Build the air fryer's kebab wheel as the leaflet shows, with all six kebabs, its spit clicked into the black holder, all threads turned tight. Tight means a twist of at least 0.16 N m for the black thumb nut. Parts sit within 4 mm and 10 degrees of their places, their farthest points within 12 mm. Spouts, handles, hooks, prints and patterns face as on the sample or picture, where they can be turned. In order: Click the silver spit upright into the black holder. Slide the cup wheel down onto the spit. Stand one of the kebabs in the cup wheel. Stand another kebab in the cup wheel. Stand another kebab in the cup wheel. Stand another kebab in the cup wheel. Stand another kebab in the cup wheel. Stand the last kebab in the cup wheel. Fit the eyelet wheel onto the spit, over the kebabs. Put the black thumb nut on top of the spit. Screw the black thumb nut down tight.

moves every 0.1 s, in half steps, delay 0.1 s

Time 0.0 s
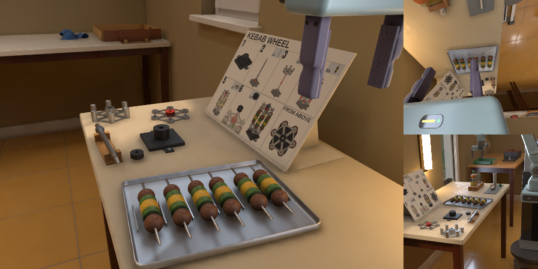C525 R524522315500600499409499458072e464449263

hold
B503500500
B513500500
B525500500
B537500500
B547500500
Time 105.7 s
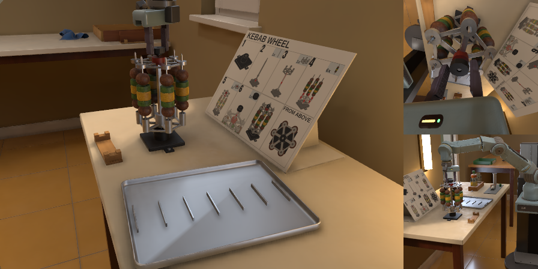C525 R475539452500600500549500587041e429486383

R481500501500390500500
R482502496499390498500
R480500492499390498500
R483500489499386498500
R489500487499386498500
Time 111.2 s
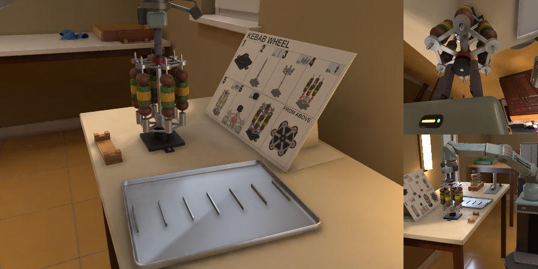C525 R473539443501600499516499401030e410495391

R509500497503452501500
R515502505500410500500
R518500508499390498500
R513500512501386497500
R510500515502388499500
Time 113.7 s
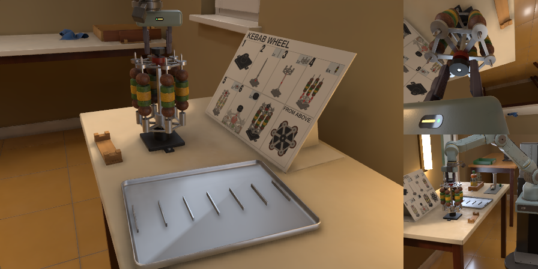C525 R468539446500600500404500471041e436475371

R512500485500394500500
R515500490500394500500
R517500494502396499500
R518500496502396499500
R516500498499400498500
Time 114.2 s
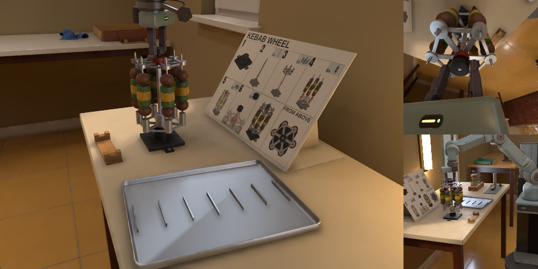C525 R471539443500600500474500403041e443473367

R512500504499418498500
R505500507500456500500
R498500505501508502460
R491500503500560500500
R487500500500592500500
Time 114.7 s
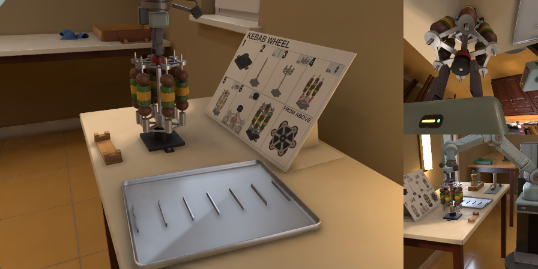C525 R473539443500600500525500403040e447475367

R486500503501600502500
R485500506501602502500
R486500507500604500500
R489500511501606502500
R490500512501606502500
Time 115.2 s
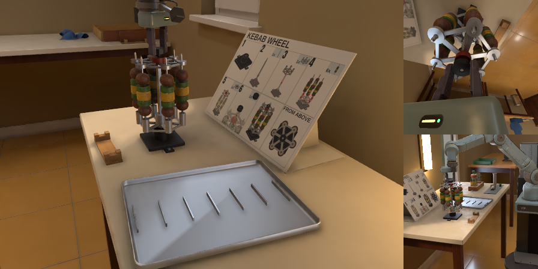C525 R470539444501600500437500423031e440474369

R492500514501606502500
R496500517501610502500
R498500518501612502500
R502500516501614504500
R506500515501612504500
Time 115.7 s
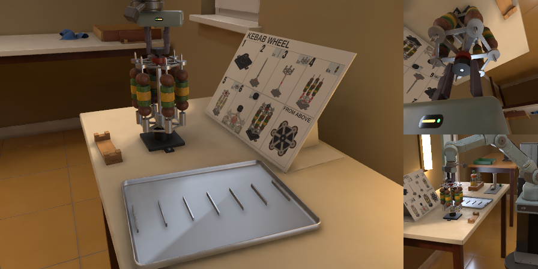C525 R469539448501600499401501514031e433477374

R507500514503610503500
R511500513503610503500
R512500510503612503500
R515498507503612501500
R514498503503610501500
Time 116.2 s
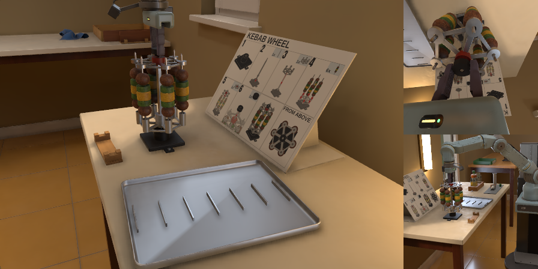C525 R471539451501600499466501594031e430482380

R515498501503614501500
R516498496503614503500
R515498494503612501500
R512500491503612501500
R508500488503612501500
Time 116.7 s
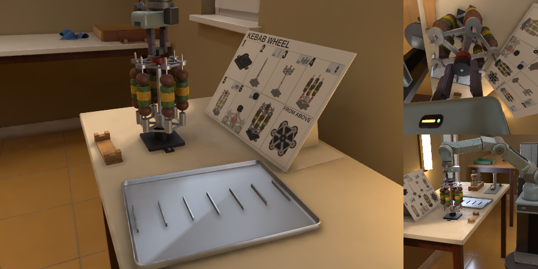C525 R475540450500600499565501576031e427486384

R506500487503614501500e473510512
R503500486501612502500
R500500487501614502500
R497500486501612502500
R493500488503614503500
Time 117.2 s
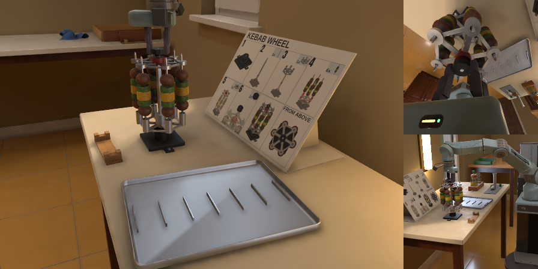C525 R476540447501600499598499480030e420489387

R491500488503612503500
R488500492501610504500
R487500494501612504500
R490500497503576503500
R496500501503528501500
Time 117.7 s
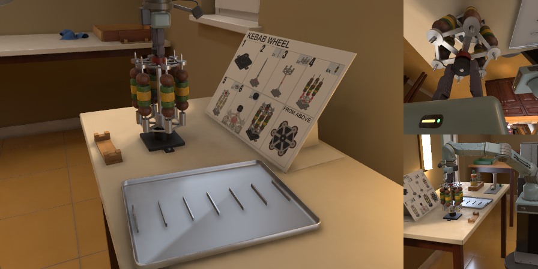C525 R473540444501600499529499404030e411495391

hold
hold
R501500497503498501510e494504502
R502500495503492501500e494504502
R509500497503452501500
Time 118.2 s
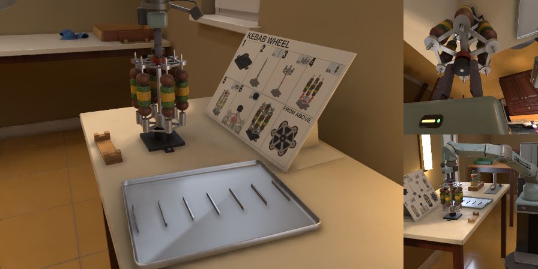C525 R473540443501600499517499401030e410496392

R516498503502410499500
R516500509501390497500
R514500514499388498500
R510500515499388498500
R509498518500386500500
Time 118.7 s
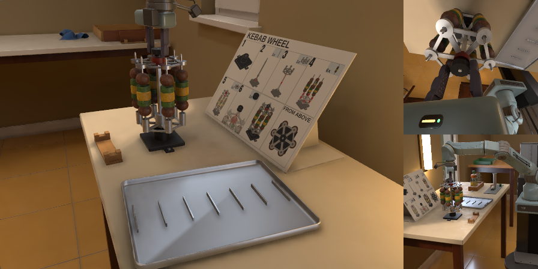C525 R476540445500600500581499441041e416491389

R503498518500388500500
R501500519501386497500
R494500517501390497500
R489500517499388498500
R488500515500388500500
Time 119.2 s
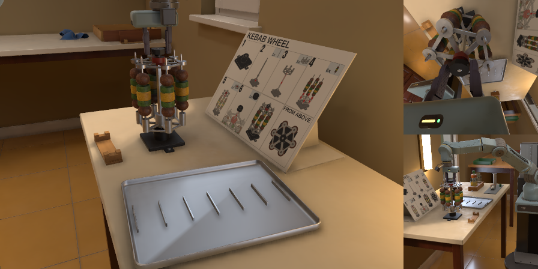C525 R477540450501600500590499543041e425488385

R485500512500390500500
R484500508499388498500
R481500505499386498500
R480500499499388498500
R481500494500388500500
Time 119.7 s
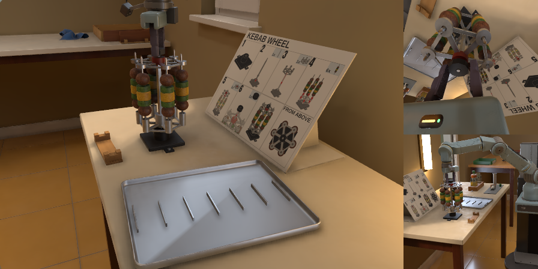C525 R473540453500600500505500600041e429485383

R484500491500390500500
R485500488501390497500
R486500486501388497500
R490500485499386498500
R496500482499388498500
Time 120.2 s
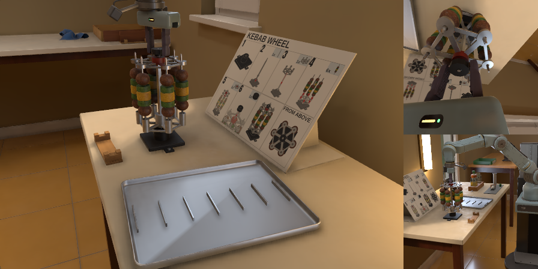C525 R468540450500600500421500561041e431479377

R497500482500390500500
R503498480500392500500
R506500483499394498500
R510500486501394497500
R512500485500392500500
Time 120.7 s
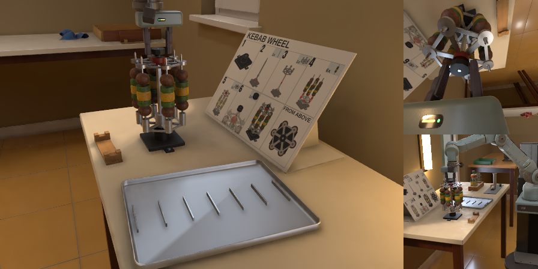C525 R468539445500600500412500453041e436474370

R515500488500394500500
R515500494500396500500
R516500496500398500500
R519502499500398500500
R514500503500418500500
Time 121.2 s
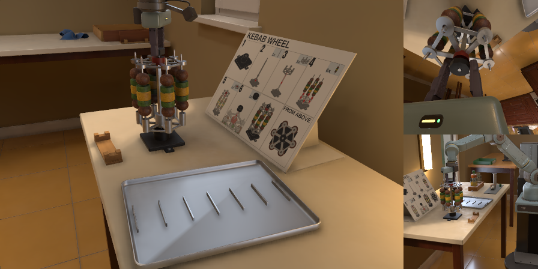C525 R471539443500600500483500401041e444474367

R505500507500460500500
R496500506500508500460
R491500503500560500500
R485500501500592500500
R484500502500600500500
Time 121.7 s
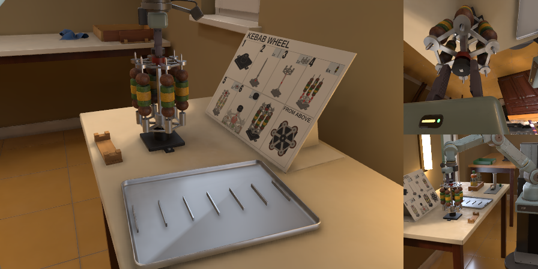C525 R473540444500600499510499400034e445475367

R485500506501604502500
R486500507501604502500
R487500511500606500500
R490500512501610502500
R492500514501610502500
